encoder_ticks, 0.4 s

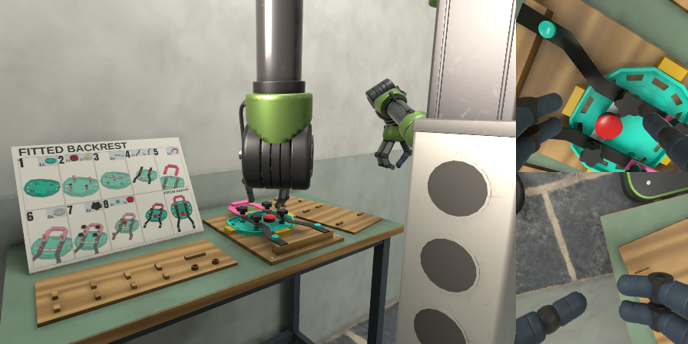R joints 29 -15 128 -37 -95 -120, 307 -426 167, 0 0 -100, 15 99 0, 23, tips 0 -20 129, 12 20 131, -12 20 131. L joints -43 -3 108 -37 -87 -116, 406 3 111, 1 0 -100, 91 41 0, 70, tips 0 45 145, 12 -42 145, -12 -42 146. Torso joints 740. Base. Camera -286 511 355, 80 -56 -19, -57 -82 0
2384,1880,3506,1625,967,678,23,0,-20,129,12,20,131,-12,20,131,1553,2009,3275,1631,1058,728,70,0,45,145,12,-42,145,-12,-42,146,740,0,0,2048

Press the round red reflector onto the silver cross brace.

2383,1881,3504,1624,967,679,23,0,-20,129,12,19,131,-12,19,131,1586,1862,3513,1642,999,646,79,0,49,145,12,-48,146,-12,-48,146,741,0,0,2048
